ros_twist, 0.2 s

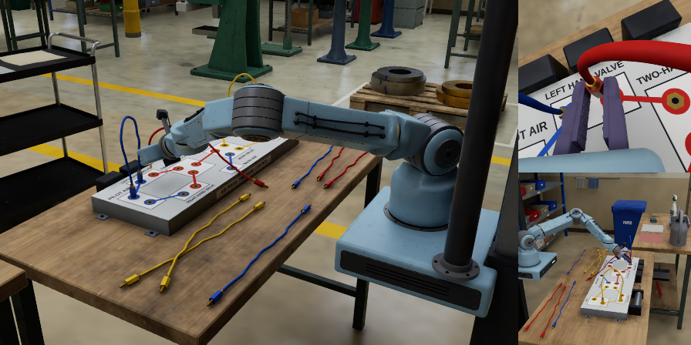R 758 118 103, 82 -21 -53, -25 -97 1, 14. Base. Camera -180 1164 685, 46 -79 -42, -86 -50 1

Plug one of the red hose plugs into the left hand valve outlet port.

twist: {linear: {x: 0.001, y: 0.000, z: -0.006}, angular: {x: 0.00, y: 0.00, z: 0.00}}
gripper: {position: 0.000}
cmd_vel: {linear: {x: 0.000, y: 0.000}, angular: {z: 0.00}}
